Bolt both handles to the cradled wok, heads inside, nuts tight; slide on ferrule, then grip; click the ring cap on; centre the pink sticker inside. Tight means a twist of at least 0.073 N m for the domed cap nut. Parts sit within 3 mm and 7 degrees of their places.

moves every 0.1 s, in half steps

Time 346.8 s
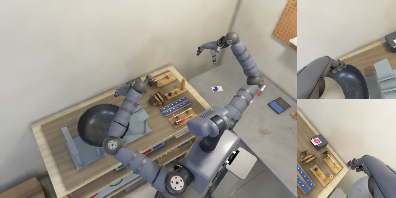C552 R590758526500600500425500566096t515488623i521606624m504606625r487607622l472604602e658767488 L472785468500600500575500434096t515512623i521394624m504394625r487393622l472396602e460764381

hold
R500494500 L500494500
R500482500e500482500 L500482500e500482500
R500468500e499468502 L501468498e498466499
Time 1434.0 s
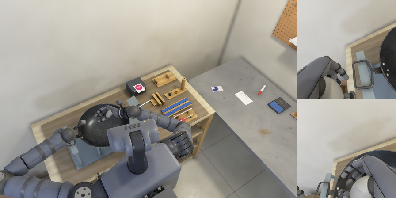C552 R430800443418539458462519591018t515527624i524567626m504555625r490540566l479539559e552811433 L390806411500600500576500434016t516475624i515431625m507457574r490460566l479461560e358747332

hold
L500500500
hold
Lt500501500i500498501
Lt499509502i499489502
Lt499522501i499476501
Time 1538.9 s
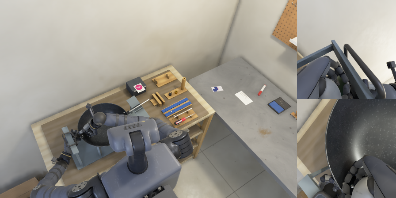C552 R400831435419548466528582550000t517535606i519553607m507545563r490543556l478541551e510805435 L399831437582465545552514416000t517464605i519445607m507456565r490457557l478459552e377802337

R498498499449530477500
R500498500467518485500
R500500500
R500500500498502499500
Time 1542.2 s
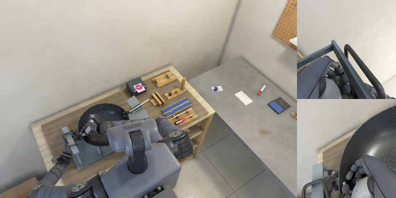C552 R400831436419548468488540591002t517534606i518560608m507544574r490540566l479539559e522806438 L399831436582465545552514416000t517464606i519446607m507456565r490457557l478459552e377802337

Rt500499500
Ri500495500
Ri500495500
hold
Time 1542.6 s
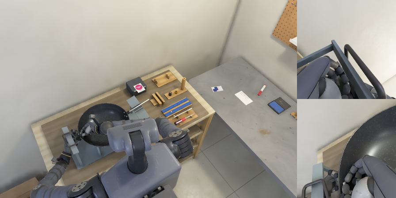C552 R400831436419548468488540591000t517534606i519553608m507544574r490540566l479539559e522806438 L399831436582465545552515416000t517464606i519446607m507456565r490457557l478459552e377802337

Rt500503499i500499499r500500499
Rt501506498i501498498m500500497r500500497l500500498
Rt501507497i501497497
Rt501506498i501495498m500500497r500500497l501500497
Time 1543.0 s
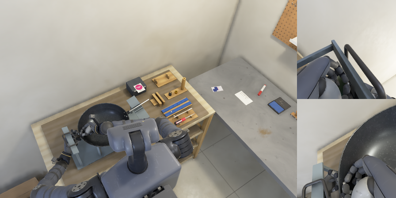C552 R400831436419548468488540591000t518535606i519554607m507544571r490540564l479539558e522806437 L399831436582465545552514416000t517464606i519446607m507456565r490457557l478459552e377802337

Ri501495497m500500497r500500497
Rm500500497r500500497l501501497
R500500500495502498500m500500497r500500497
R500500500463522485500
R498500499427542472500m500500497r500501497l500500498
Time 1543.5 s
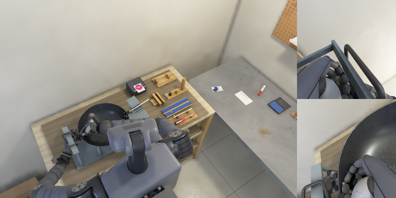C552 R400831436419548467496551586000t517535606i520553607m507544567r490540560l479540554e520806437 L399831437582465545552514416000t517464606i519446607m507456565r490457557l478459552e377802337

R499500497412552462500e434488490
R499498497413548463500t501506497m500500497l500500498
R501498498445530475500t501504498i499500501m500501498r499501499l500501499
Rm500501500r499502500l500501500
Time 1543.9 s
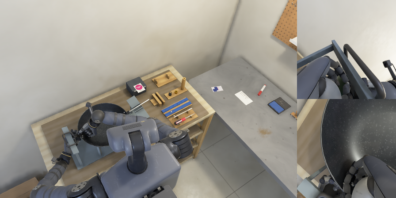C552 R400831435419548466533584542000t516536606i520549605m507544564r490541558l479540552e508804435 L399831437582465545552514416000t517464605i519445608m507456565r490457557l478459552e377802337

R502500501496502498500
Rt502504498i500499501m500500502r500500501l500500501
Rt502505498
R499502502505498502500
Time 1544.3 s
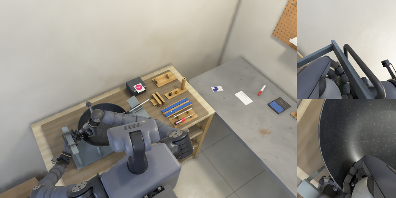C552 R400831435419549466534585541000t516536606i520549605m507544565r490542558l478541553e508804435 L399831437582465545552514416000t517464605i519445608m507456565r490457557l478459552e377802337

R501500503534482513500t502503499i500503502m500500502r500500502l501500502
R502500505563464526500t502500499i499508502m499499505r500500504l501499504e547506512
R504500506579454534500t501497500i498511503m499500505r500499503l500499503
R503500503581454534500i498510502m500500506r500500502e560508512
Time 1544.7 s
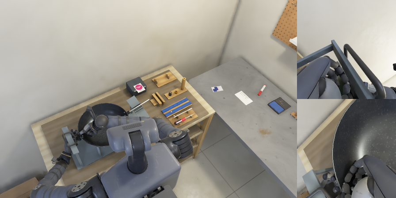C552 R400831436419549467508565576000t517534607i519556607m506544570r490541562l479540556e516805437 L399830437582465545552515416000t517464606i519445608m507456565r490457557l478459552e377802337

R500502500557466524500t500498500m500500502r500500502l500500502
R497502497529482513500i500502500m500500502r500500502
R497502497513492506500m500500502r500500502
Rr500500502l500500501
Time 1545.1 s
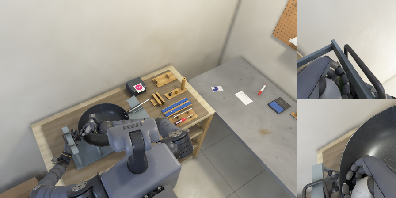C552 R400831436419548467488541591004t518533606i518561608m506544573r490541564l478540558e522806437 L399831436582465545552514416000t517464606i519446607m507456565r490457557l478459552e377802337

hold
Rr500499501
Rr500499501l501499501
R503498499
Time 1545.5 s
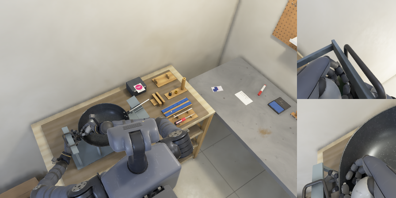C552 R400831436419548467487540591004t518533606i518561608m506544574r490540566l478539559e522806437 L399831436582465545552514416000t517464606i519446607m507456565r490457557l478459552e377802337

R504498500t498500500i499500501
R504498500
R503498499t499500500
R499500497
